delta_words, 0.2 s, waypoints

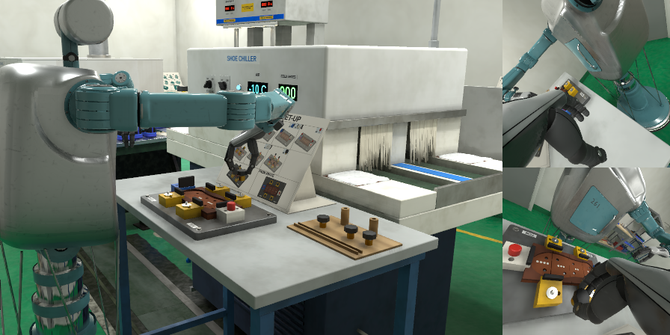R -24 324 1368, 0 100 1, -100 0 8, 23, tips 15 28 124, 24 66 125, 7 67 125. L -432 289 1634, 0 100 0, -40 0 92, 64, tips 15 -7 124, 21 -87 126, 4 -86 125. Base. Camera 442, 0 23 97, 100 -1 0

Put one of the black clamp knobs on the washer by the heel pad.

R left 33 down 1 away 27 ccw 18 close 15t503517495i499491498m499492498 L right 0 tipaway 0 open 1t500500500i500500500m500500500 B500500500
